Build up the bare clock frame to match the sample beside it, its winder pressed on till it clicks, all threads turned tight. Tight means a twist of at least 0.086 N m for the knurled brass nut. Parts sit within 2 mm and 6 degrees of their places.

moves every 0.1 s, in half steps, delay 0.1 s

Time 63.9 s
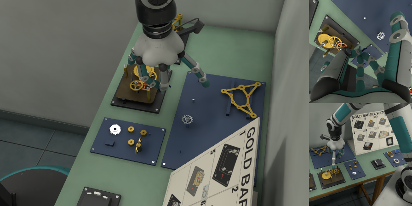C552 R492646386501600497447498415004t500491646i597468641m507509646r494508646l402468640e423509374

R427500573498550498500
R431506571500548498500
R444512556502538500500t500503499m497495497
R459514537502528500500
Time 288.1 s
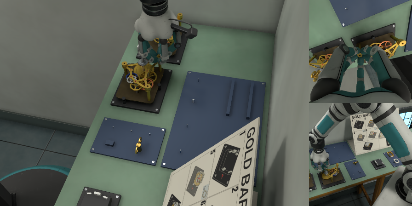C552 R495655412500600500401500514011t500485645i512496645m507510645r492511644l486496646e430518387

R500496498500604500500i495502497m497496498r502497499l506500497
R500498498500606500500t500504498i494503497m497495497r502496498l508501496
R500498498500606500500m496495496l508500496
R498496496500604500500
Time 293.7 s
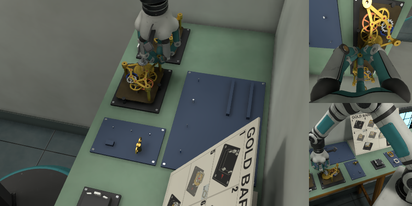C552 R495655412500600500439500580013t500485646i513496645m509510645r492512645l485494646e430518387

R500498496500394500500t500499501i502499501m500501501r499501501l499501501
R500498498500394500500t500501500i499500500m499500500r499499501l502502499
R498498498502396500500t500505498i494501497m496496497r502495498l507504496
R498498498502424500500t500505497i492502496m496494496r503494496l508503495
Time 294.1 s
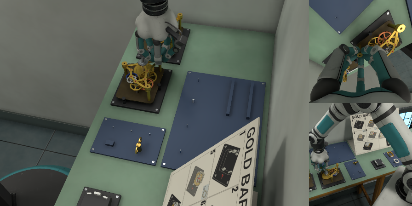C552 R495655412500600500401500513013t500485646i513496646m508511645r492512645l485495646e430518387

R498498498500466500500t500505497
Rm497496497r503496497
R498496498r503496498l506503497
hold
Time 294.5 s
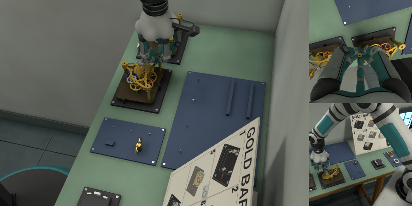C552 R495655412500600500401500488011t500485645i512497645m507510644r492511644l486495645e430518387

R498496498500528500500
R498498498500570498500
R498498498500596498500
R498496498502602500500
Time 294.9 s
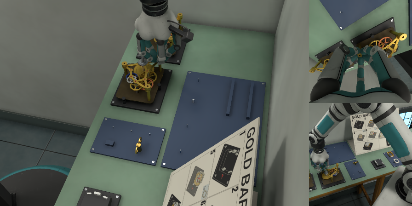C552 R495655412500600500405500531011t500486645i512496645m507509644r493511645l486496646e430518387

R500496498502604500500m497496498l507501496
R500498498500606500500
R500498498500604500500l507500496
R498496496500604500500
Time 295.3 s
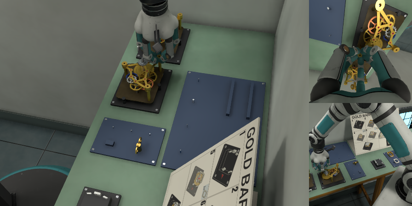C552 R495655412500600500455500589011t500486645i512496645m508510645r493512645l486496645e430518387

R498496496500606500500m496496497r502494497l507500497
R500498496500606500500i494502497
R500498496500604500500t500503499
R498496496500604500500r503494496
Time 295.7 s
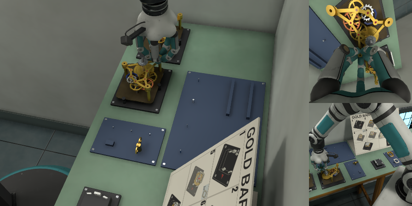C552 R495655412500600500532500595011t500486645i512497645m508510645r492512645l486496645e430518387

R498498496500604500500i494502496m496495496
R498498494500604500500
R498496494500604500500t500503498
R496498494500606500500
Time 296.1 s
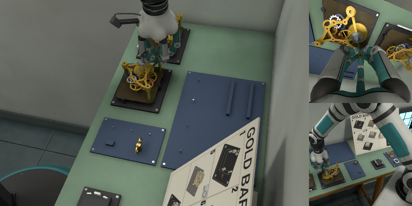C552 R495655412500600500590500544011t500486645i512497645m508510645r493512645l487496645e430518387

R496498496500606500500i493502496l506500497
R496496496500604500500
R496496494502604500500
R496498494502604500500
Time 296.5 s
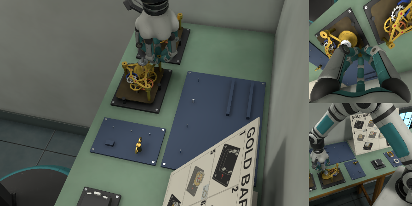C552 R495655412500600500594500467011t500486645i513497645m508510645r493512645l487495645e430518387

R496498496500604500500m495495496r502495497l505500497
R496496496500606500500
R496496496500606500500
R496496496500604500500
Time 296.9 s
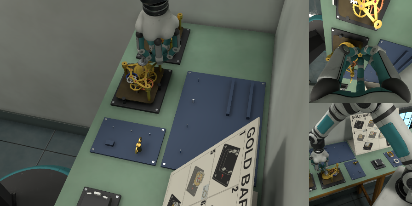C552 R495655412500600500543500410011t500486645i513496645m508510645r493511644l487495645e430518387

R494496498500604500500
R494496498500604500500
R496498498500604500500
R496498498500604500500t500502499i496502498m497498499r502498499l503500499
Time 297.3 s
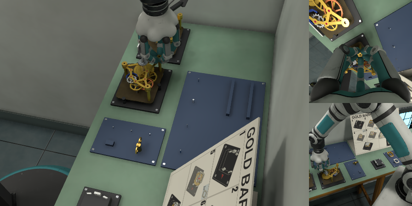C552 R495655412500600500457500410011t500485645i512496645m508510644r493511644l487495645e430518387

R496496498502604500500t500501500i499500500m499500500r500499500l501500500
R496496498502592500500t500499500i501500500m501500500r500501500l499500500
R498498498500554500500m501500500r499500500
R498498498
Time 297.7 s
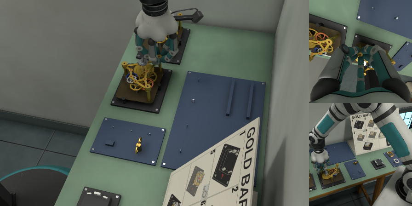C552 R495655412500600500418500443013t500484646i514495646m509510645r492512645l485495646e430518387

hold
hold
R498498498500456500500m499500499r501500499
R498498498500412500500
